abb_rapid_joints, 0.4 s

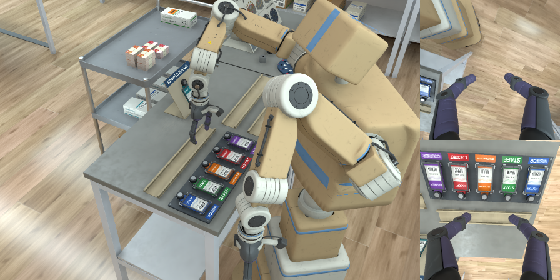R joints 111 32 -117 108 -70 12 111, 377 -249 192, 0 -1 -100, 59 81 -1, 70, tips 0 -44 146, 0 43 146. L joints 139 -17 146 126 36 19 73, 324 332 226, 0 0 -100, 22 98 0, 53, tips 0 35 146, 0 -35 147. Torso joints 622. Base. Camera 492 925 1204, -9 -74 -66, -99 13 0
T_ROB_R: MoveAbsJ [111.3,31.6,-116.7,108.3,-70.3,12.2,110.7], vmax, fine, tool0;
T_ROB_R: g_MoveTo 70.0;
T_ROB_R: Set_thumb [0.0,-43.5,145.5];
T_ROB_R: Set_index [0.0,43.1,146.1];
T_ROB_L: MoveAbsJ [138.6,-17.2,146.0,126.0,36.0,18.8,73.0], vmax, fine, tool0;
T_ROB_L: g_MoveTo 53.4;
T_ROB_L: Set_thumb [0.0,35.3,145.9];
T_ROB_L: Set_index [0.0,-34.6,146.7];
Set_torso [622.0];
Set_base [0.0,0.0,0.0];

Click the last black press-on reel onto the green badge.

Stop;
